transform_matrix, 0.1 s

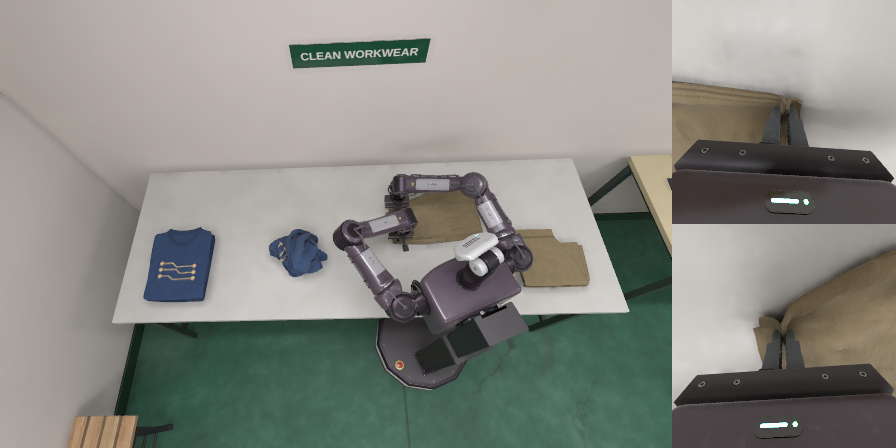R 547 -19 22, -9 3 -100, -34 -94 0, 5. L 416 29 22, 11 -5 -99, 34 94 0, 8. Base. Camera -117 483 1554, 42 -13 -90, -37 -93 -4
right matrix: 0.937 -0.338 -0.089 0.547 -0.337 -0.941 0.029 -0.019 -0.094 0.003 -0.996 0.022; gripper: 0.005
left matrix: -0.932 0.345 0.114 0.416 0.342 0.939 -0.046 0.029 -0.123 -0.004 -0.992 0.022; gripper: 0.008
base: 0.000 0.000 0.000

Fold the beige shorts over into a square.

right matrix: 0.935 -0.346 -0.082 0.546 -0.344 -0.938 0.032 -0.022 -0.088 -0.002 -0.996 0.036; gripper: 0.004
left matrix: -0.932 0.346 0.111 0.414 0.343 0.938 -0.044 0.026 -0.119 -0.003 -0.993 0.037; gripper: 0.004
